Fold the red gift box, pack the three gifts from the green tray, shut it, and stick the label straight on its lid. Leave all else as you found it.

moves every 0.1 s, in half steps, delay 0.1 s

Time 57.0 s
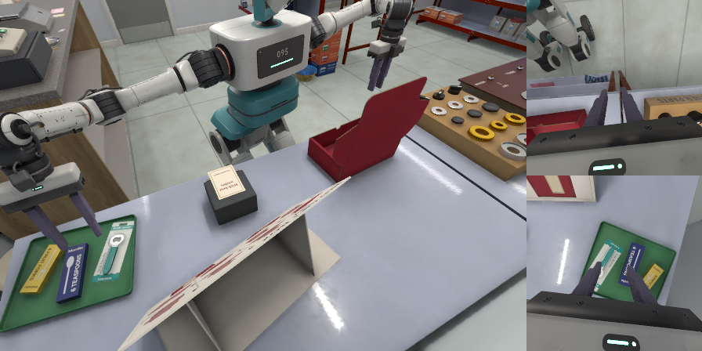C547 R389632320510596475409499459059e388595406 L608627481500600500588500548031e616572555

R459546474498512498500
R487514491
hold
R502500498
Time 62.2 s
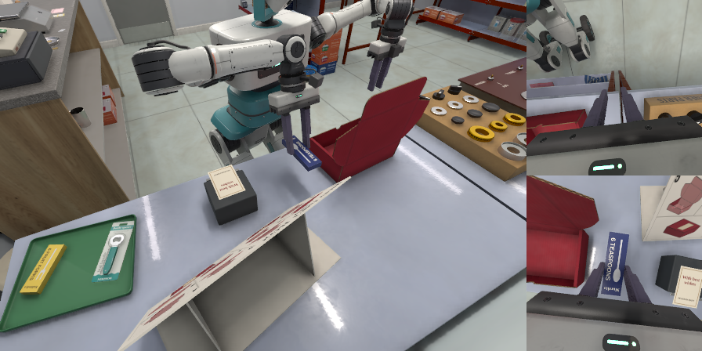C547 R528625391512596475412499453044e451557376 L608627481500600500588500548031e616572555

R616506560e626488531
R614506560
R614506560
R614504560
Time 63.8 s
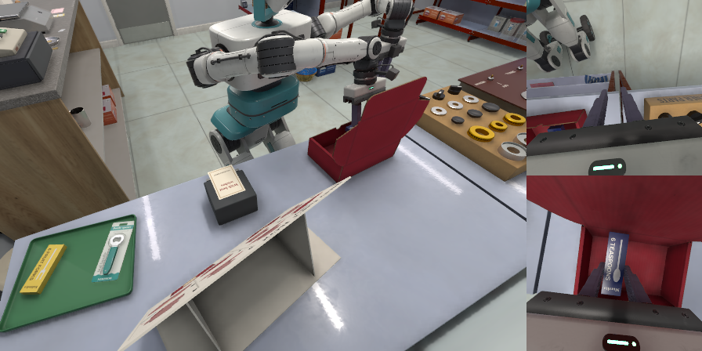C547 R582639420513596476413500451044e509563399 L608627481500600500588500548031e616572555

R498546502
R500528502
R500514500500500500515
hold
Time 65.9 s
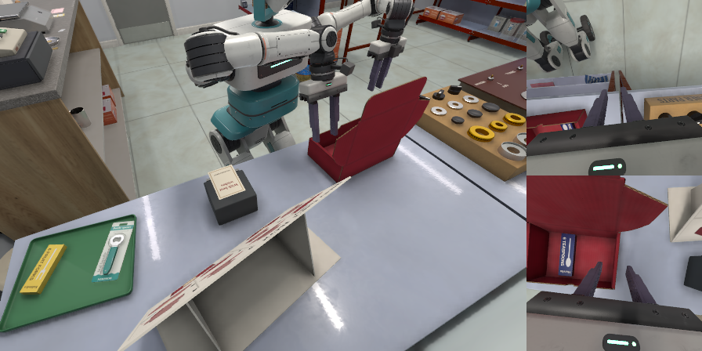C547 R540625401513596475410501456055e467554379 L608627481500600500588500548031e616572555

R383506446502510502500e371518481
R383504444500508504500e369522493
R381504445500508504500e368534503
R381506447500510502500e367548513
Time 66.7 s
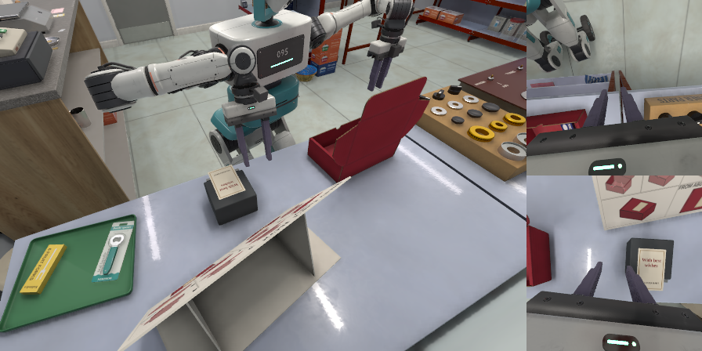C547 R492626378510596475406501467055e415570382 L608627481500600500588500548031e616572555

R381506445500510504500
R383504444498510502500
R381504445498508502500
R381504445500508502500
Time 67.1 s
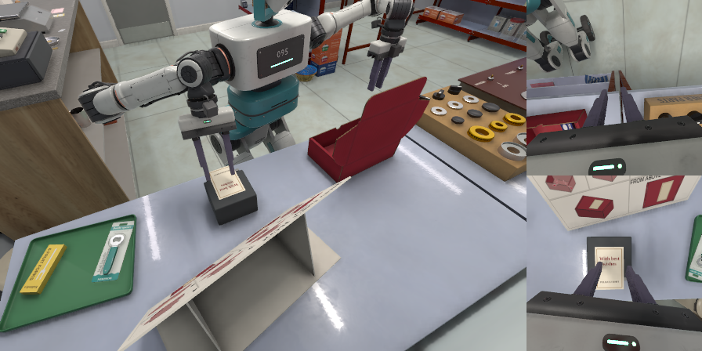C547 R466627366509596474404501473055e394588397 L608627481500600500588500548031e616572555

R381504445500510502500e469556558
R381504445498510504500e473536554
R381504445498508502500e473504556
R381504445500508502500e477488547
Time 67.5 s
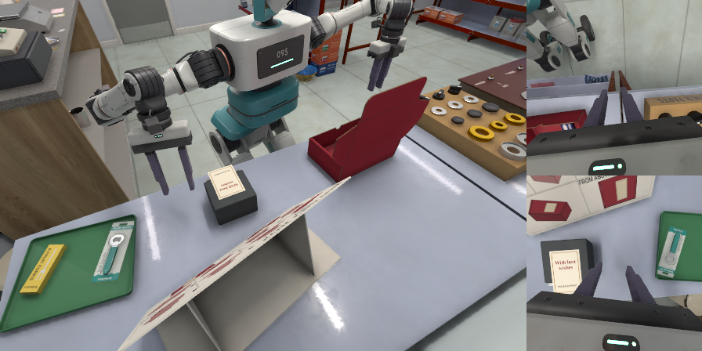C547 R440628354507596474402501479055e385599411 L608627481500600500588500548031e616572555

R381504443498510502500e484484535
R381504443498510504500
R379502445498508502500
R379504443498508502500
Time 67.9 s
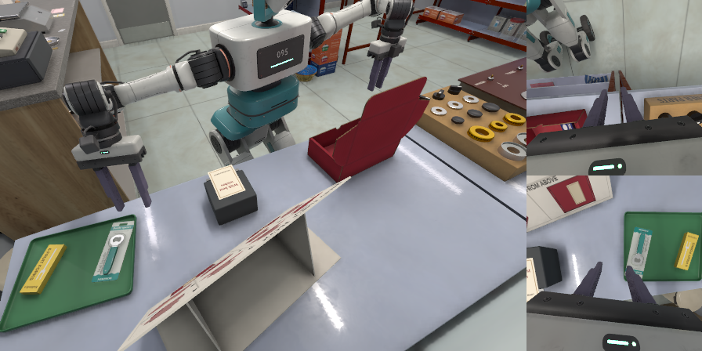C547 R415628342505596474401501485055e381597420 L608627481500600500588500548031e616572555

R379504443498510502500e503494490
R381504443498510502500e509494477
R381504445498508504500e512488467
R381508445498508504500
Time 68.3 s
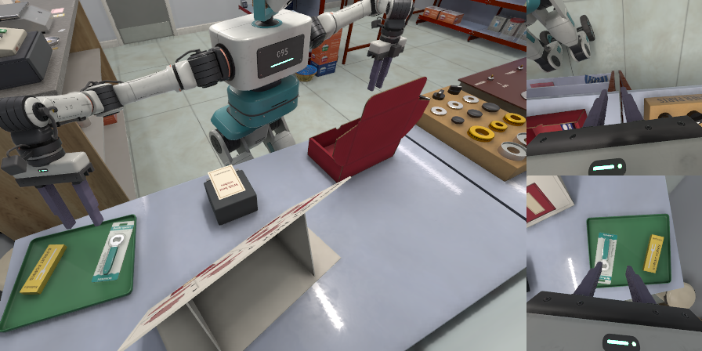C547 R385629329503596473400501492055e383595416 L608627481500600500588500548031e616572555

R385516444498510502500
R399546450
R418570459
R449550475
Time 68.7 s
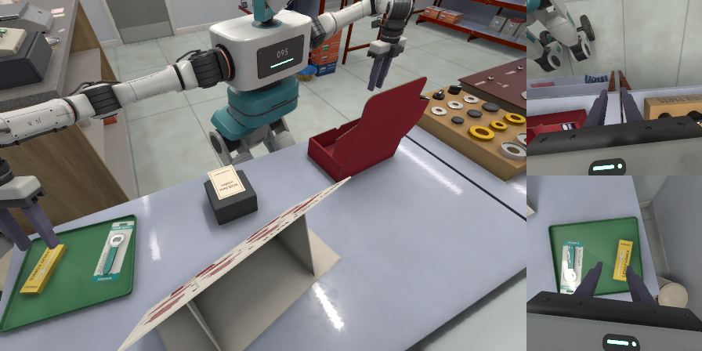C547 R366636319503596473400502496055e386591408 L608627481500600500588500548031e616572555

hold
hold
R498502500
R498506498
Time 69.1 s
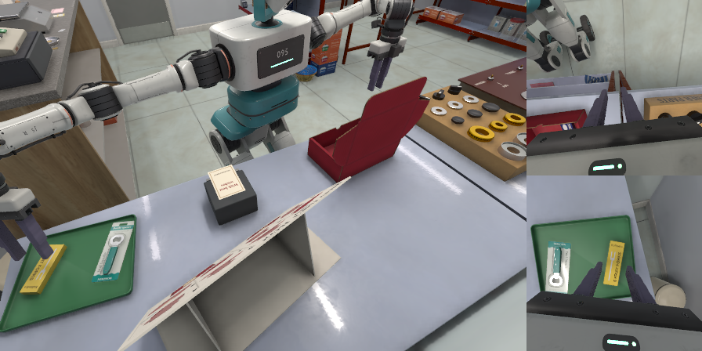C547 R362640317502596472400501496055e388590404 L608627481500600500588500548031e616572555

R500526498500502502500
R502546500500504502500
R500546502
R500534500500502500496
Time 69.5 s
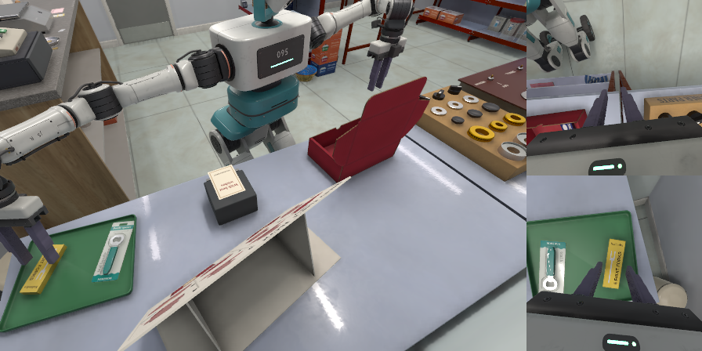C547 R362648317500596473400499498055e387591406 L608627481500600500588500548031e616572555

R500520500
R500508500
R500502500
R500500500500500500496
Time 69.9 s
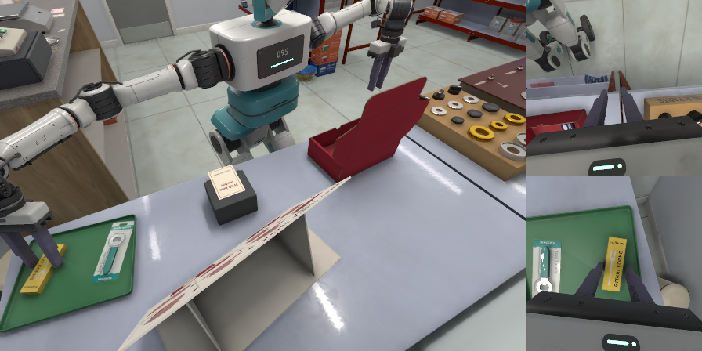C547 R362651317500596473400500499051e387591406 L608627481500600500588500548031e616572555

hold
R500500500500500500496
hold
R500500500500500500496
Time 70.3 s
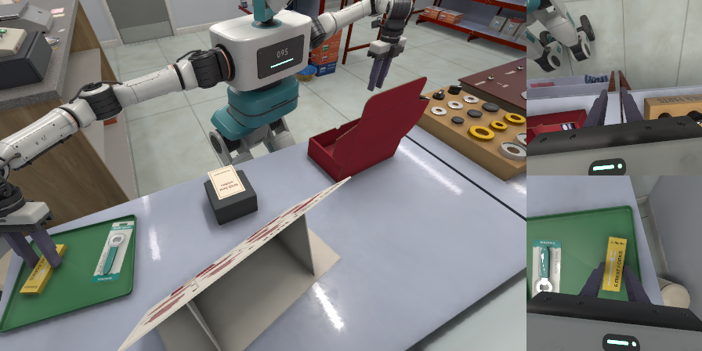C547 R362651317500596473400500499044e387591406 L608627481500600500588500548031e616572555

hold
R500500500500500500496
hold
R500494500500500500496
R500468500
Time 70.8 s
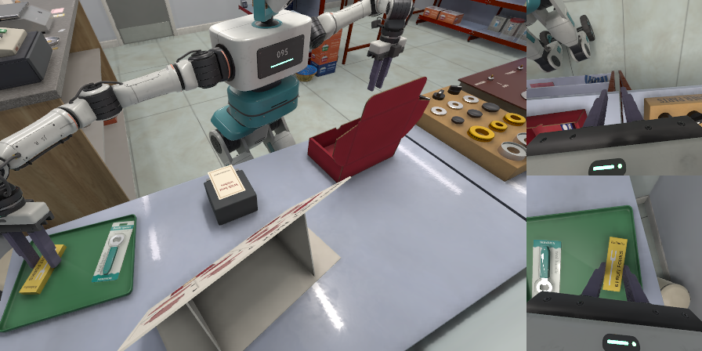C547 R362650317500596473400500499039e387591406 L608627481500600500588500548031e616572555

R504436502
R519408509e504498496
R539400518500500500500e498504504
R570426530500498500500
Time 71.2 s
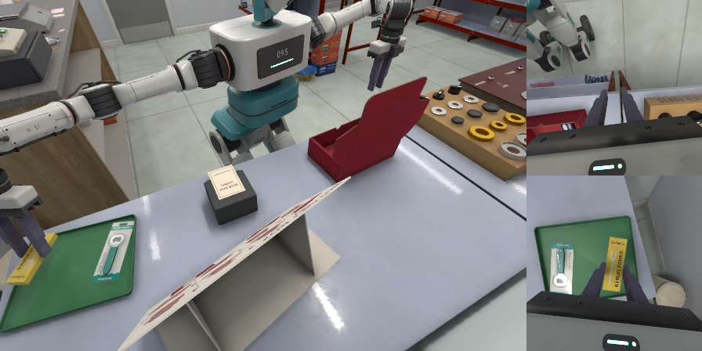C547 R366632319500596472400500499039e387590406 L608627481500600500588500548031e616572555

R599460543500494500500
R613484552502490498500
R621496553502488498500e484520537
R623502555502488498500e489518527
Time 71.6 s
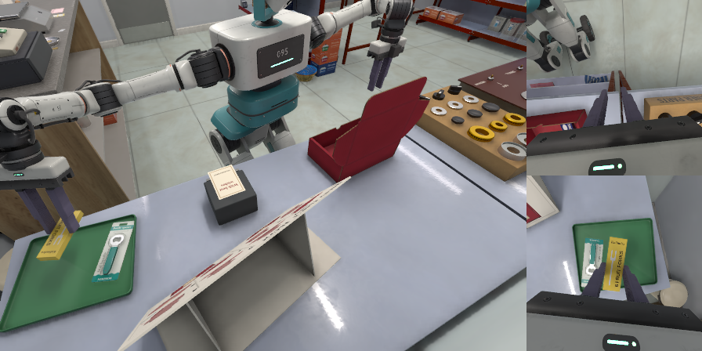C547 R386626328500596472400499494039e383593414 L608627481500600500588500548031e616572555

R623500555504488496500e495510514
R623500555504488496500e498506506
R623500555502488498500e502506498
R623500555502488498500
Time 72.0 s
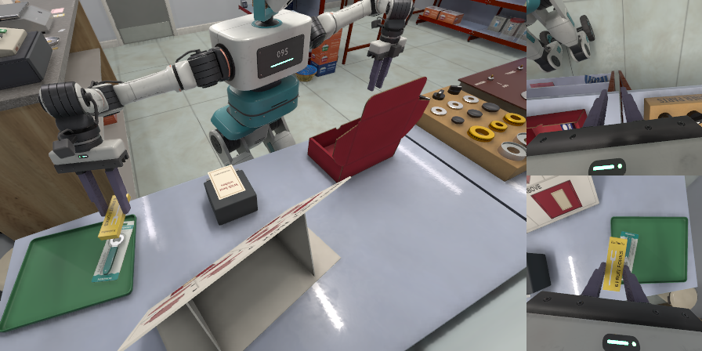C547 R413626340503596473401499486039e382596418 L608627481500600500588500548031e616572555

R625500553502486498500
R625500555502486498500
R625500555502488498500
R623500555502488498500e525484449
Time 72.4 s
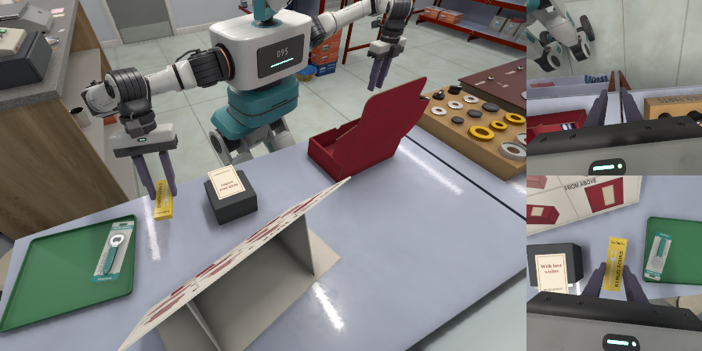C547 R439626352505596473403499477039e383594414 L608627481500600500588500548031e616572555

R623502555504488498500e536480436
R623500555502488498500
R623500555502486498500
R623500557502486498500
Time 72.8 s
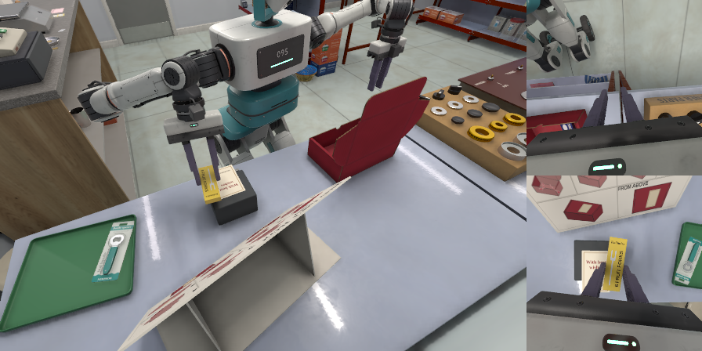C547 R465625363508596473405499469039e391589401 L608627481500600500588500548031e616572555

R623500555502488498500
R623500555502488498500
R621500555502488498500e610454434
R621498555500488498500e619450445
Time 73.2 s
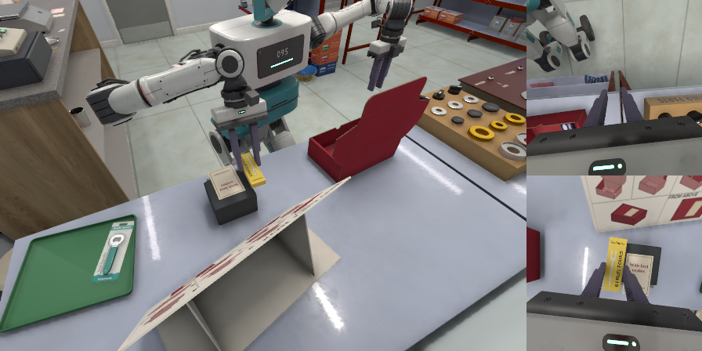C547 R492625375510596475408499460039e410580383 L608627481500600500588500548031e616572555

R619500555500488498500
R619502557500488498500
R619504557500492498500
R619504557502496498500
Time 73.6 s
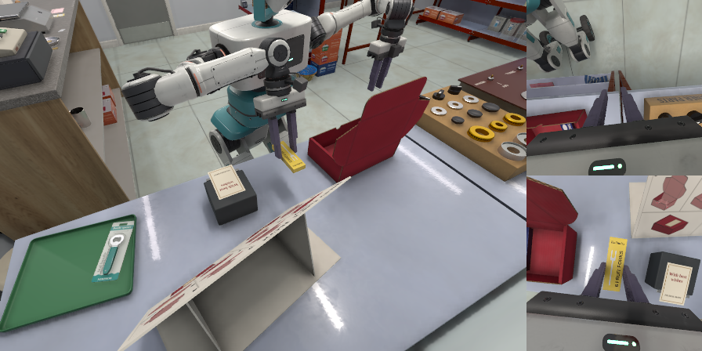C547 R519625388512596475412499452039e439570373 L608627481500600500588500548031e616572555

R617506558502498498500e633478509
R618508560e631480523
R618506560
R618508560
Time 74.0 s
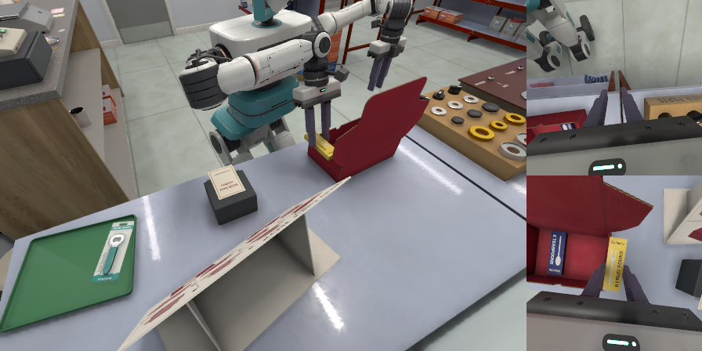C547 R544627401512596476413499451039e469565375 L608627481500600500588500548031e616572555

R611508556
R572506534
R527502511
hold
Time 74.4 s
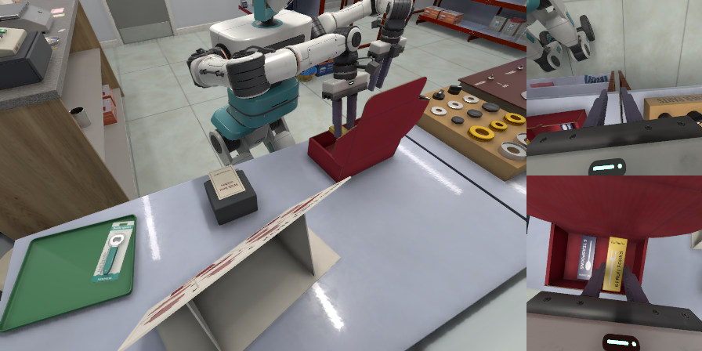C547 R563628411513596476413499451039e492565384 L608627481500600500588500548031e616572555

hold
hold
hold
R500532498
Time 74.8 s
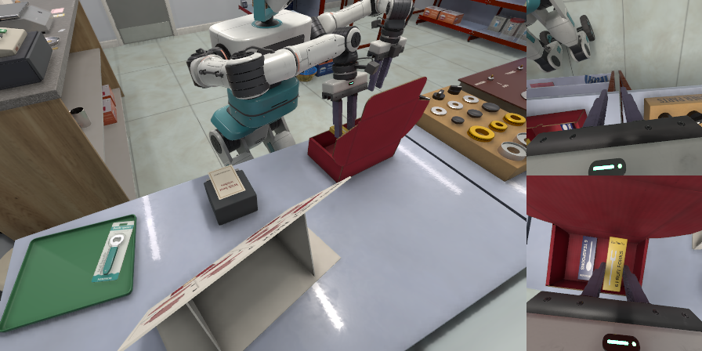C547 R563628410513596476413500451039e492565384 L608627481500600500588500548031e616572555

R500564498
R500578500
R500574500
R500562500500498500500
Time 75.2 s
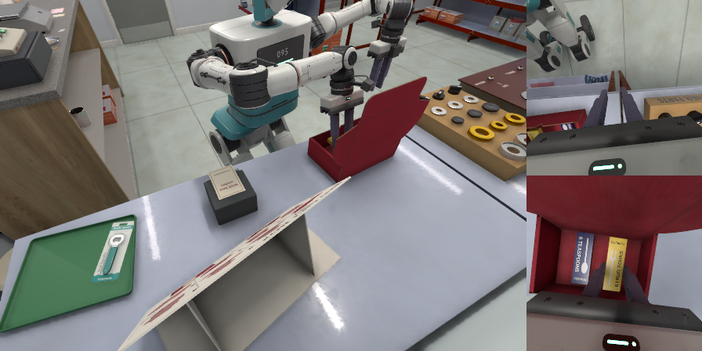C547 R563641410513596476413500451039e493571383 L608627481500600500588500548031e616572555

R500546500
R500528500
R500514500500500500515
hold
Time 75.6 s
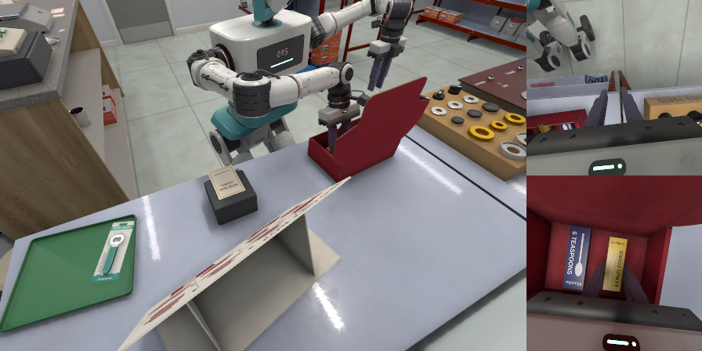C547 R563651410513596476413500451039e494577382 L608627481500600500588500548031e616572555

hold
hold
hold
hold
R500446500
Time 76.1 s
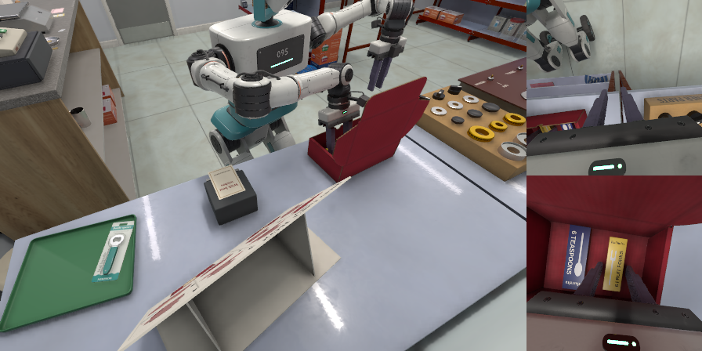C547 R563651410513596476413500451054e494577382 L608627481500600500588500548031e616572555

R496394496
R479382489
R455402476500500500496
R424442460502504500500e418470471
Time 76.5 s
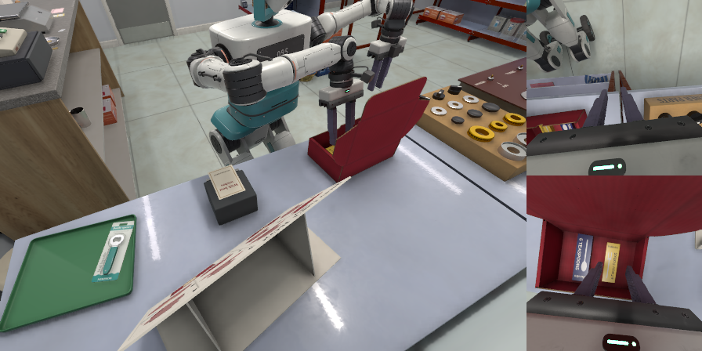C547 R560630408514596476413500451054e490568382 L608627481500600500588500548031e616572555

R399480448504506502500
R389500442504508502500
R386506440506508504496
R386506440506508504500
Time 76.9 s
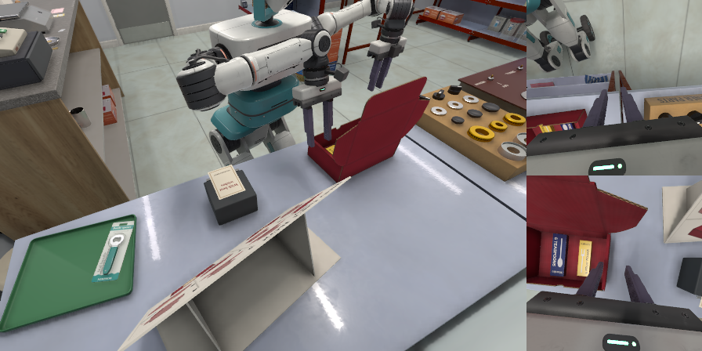C547 R538625397513597478411502455046e468566375 L608627481500600500588500548031e616572555

R387506442506510504496
R387506442506510504500
R386506440506510504500e371530519
R387506442506510504500e376530531
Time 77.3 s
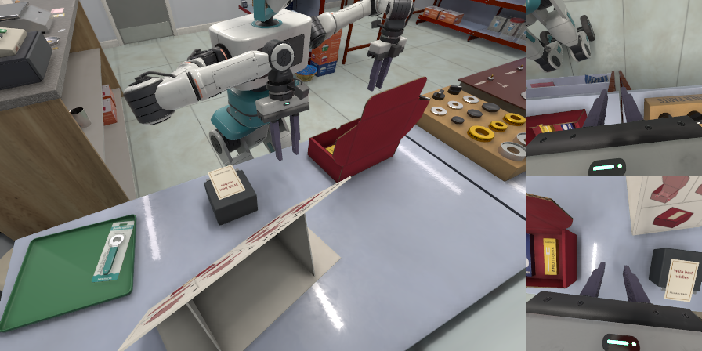C547 R513626384511598482408503461042e439572373 L608627481500600500588500548031e616572555

R389504442506510504500e386530540
R389506442506508504500e399532548
R388506440506508504497e407532553
R388504440506510504500
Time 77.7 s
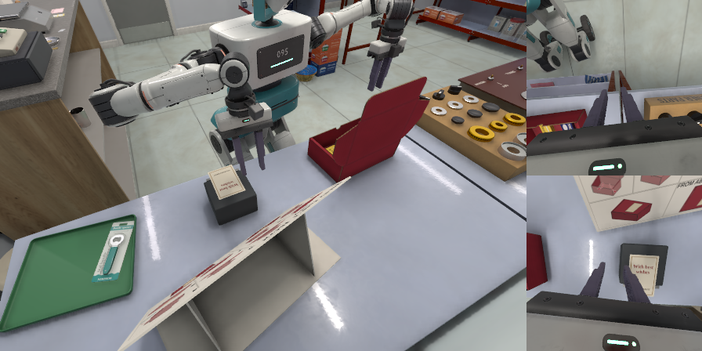C547 R485628369508599487405504468042e408581385 L608627481500600500588500548031e616572555

R389502442504510504500
R389504442504510504500
R388504440504510504500
R388504440504510504500
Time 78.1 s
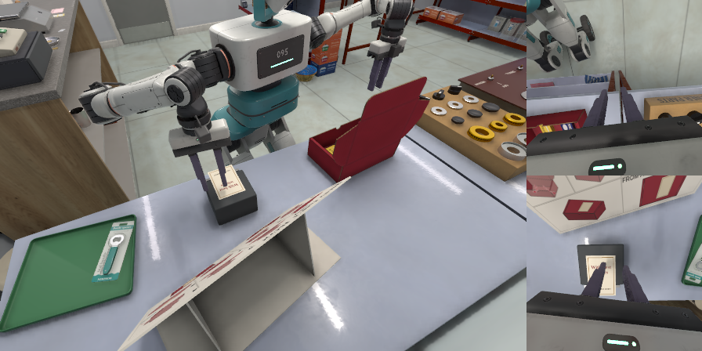C547 R460628356506599492403504475039e395587396 L608627481500600500588500548031e616572555

R388504440504510504500
R388504440504510504500
R388504438504508506500
R388504438504508504500
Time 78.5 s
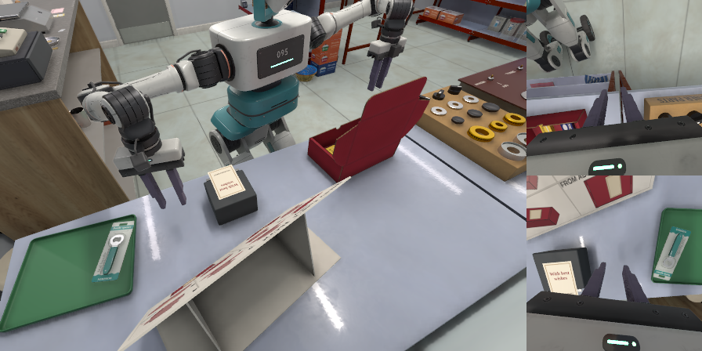C547 R438629345504600495402503482039e391589401 L608627481500600500588500548031e616572555

R388504440504510504500
R388506440502510506500
R394516440502508506500
R407546445502506504500
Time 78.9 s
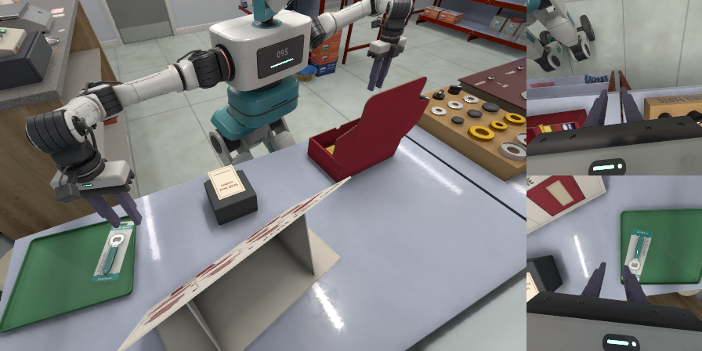C547 R411631331502600500401502489039e392588400 L608627481500600500588500548031e616572555

R425568454500504504500
R458548472
R487516489
hold
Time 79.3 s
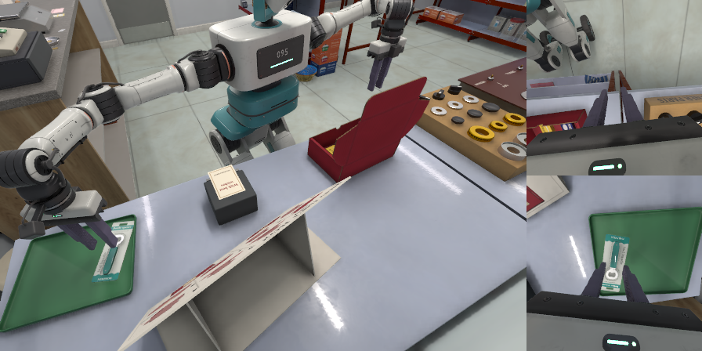C547 R400641325501600501400501491039e393588398 L608627481500600500588500548031e616572555

hold
hold
R502500498
R504500498
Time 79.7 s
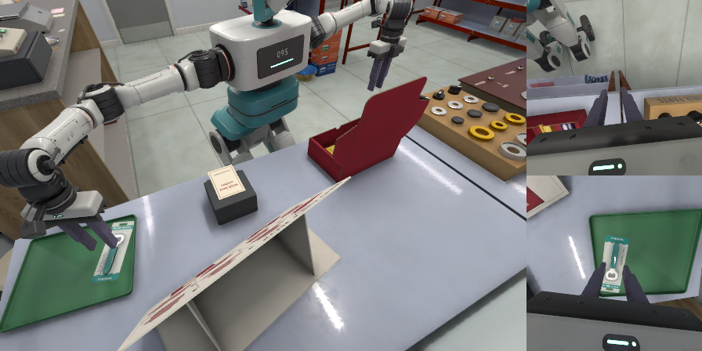C547 R400641324500600500400500491039e393588398 L608627481500600500588500548031e616572555

hold
R502500498
hold
hold
hold
